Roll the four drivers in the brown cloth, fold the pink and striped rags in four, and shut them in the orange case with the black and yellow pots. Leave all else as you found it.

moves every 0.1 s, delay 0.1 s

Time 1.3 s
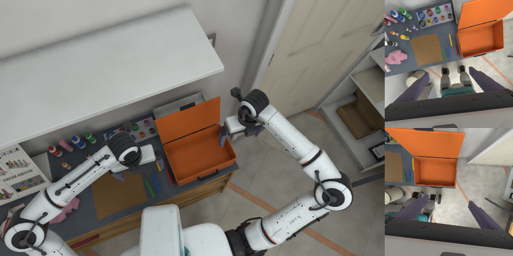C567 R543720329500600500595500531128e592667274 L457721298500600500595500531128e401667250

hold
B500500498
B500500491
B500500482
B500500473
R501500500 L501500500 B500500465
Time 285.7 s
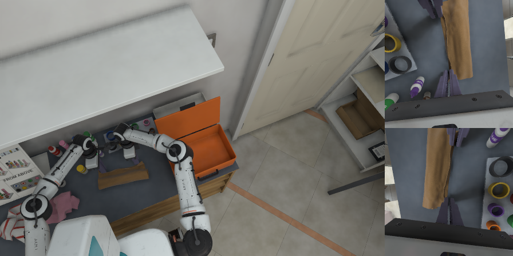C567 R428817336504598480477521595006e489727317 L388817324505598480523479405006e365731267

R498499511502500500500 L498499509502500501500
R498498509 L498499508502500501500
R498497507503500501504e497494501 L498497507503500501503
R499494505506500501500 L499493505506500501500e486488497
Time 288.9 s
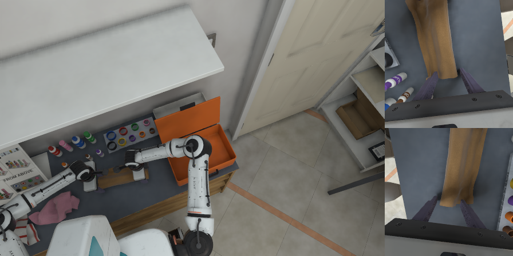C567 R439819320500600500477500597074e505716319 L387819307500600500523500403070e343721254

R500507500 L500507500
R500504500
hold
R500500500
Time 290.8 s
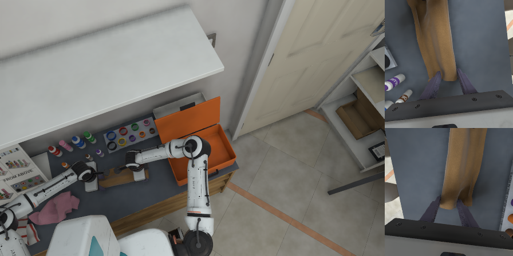C567 R439821320500600500477500597053e505718319 L387821307500600500523500403051e344723255

L500500500
hold
R500500500499500500494 L500500500500500499494
hold
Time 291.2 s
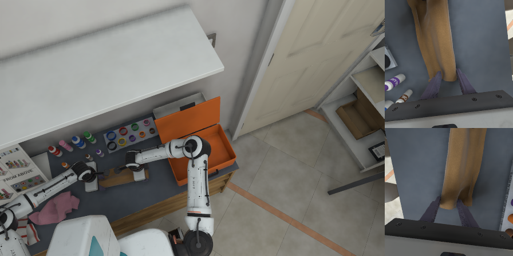C567 R439821320500600500477500597053e505718319 L387821308500600500523500403042e344723255

L500501500500500500497
hold
R500501500500500500495
hold
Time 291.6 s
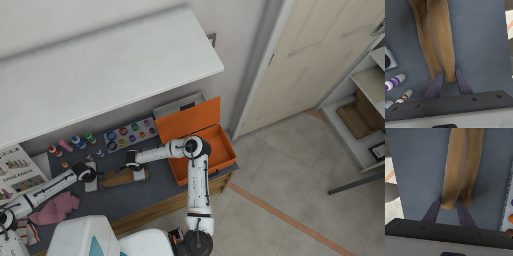C567 R439821320500600500477500597042e505718319 L387821308500600500523500403039e343723254

hold
hold
R500500500500500500494 L501500500499500500494
hold
R500500500500500500496
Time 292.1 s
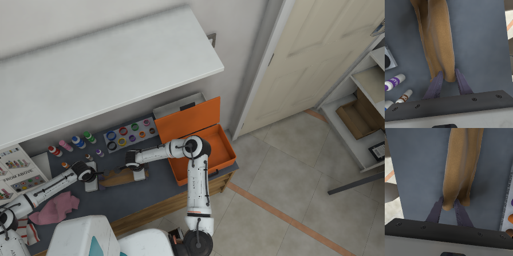C567 R439821320500600500477500597036e505718319 L387821308500600500523500403039e344723255

hold
L500501500500500500497
hold
hold
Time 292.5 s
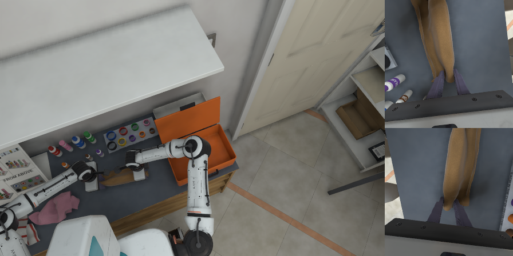C567 R439821320500600500477500597032e505718319 L387821308500600500523500403030e344723255

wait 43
R500500500500500500494 L500500500500500500494
hold
hold
R499500500500500500495
hold
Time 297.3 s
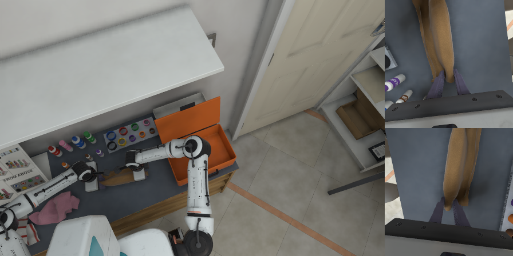C567 R439821320500600500477500597026e505718319 L387821308500600500523500403030e344723255

R500501499 L500501500500500500496
hold
hold
R500500500500500500494 L500501500500500500494
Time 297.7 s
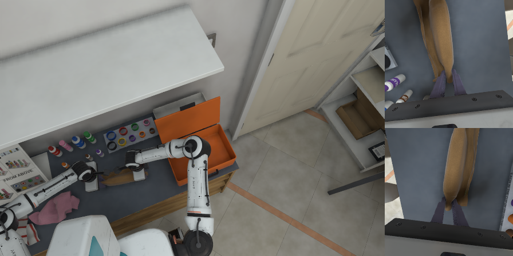C567 R438821320500600500477500597021e505718319 L387821308500600500523500403020e344723255

hold
R500500500500500500495 L500501499500500500496
hold
L500501499500500499497
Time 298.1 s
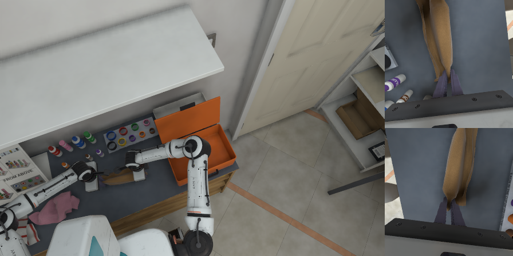C567 R438821320500600500477500597012e505718319 L387821308500600500523500403011e344723255

hold
L500501499499500500500
hold
R500501500500500500496 L500501500500500500497
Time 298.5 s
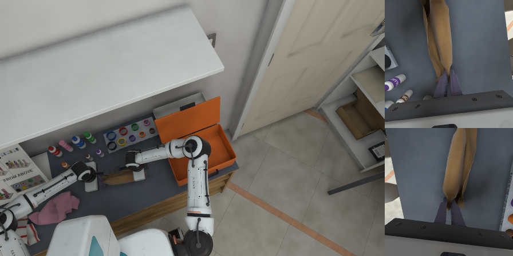C567 R438821320500600500477500597012e505718319 L387821308501600500523500403008e343723254

hold
hold
R500500500
L500501500499500500497
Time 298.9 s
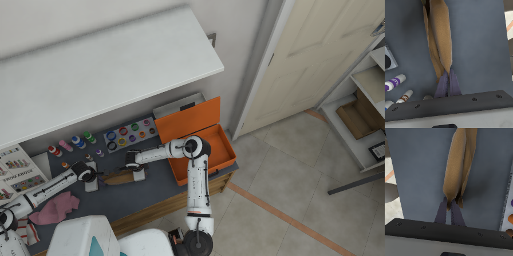C567 R438821320500600500477500597012e505718319 L387821308501600500523500403006e343723254

L500501500499500500504
hold
R500501500500500500497
hold
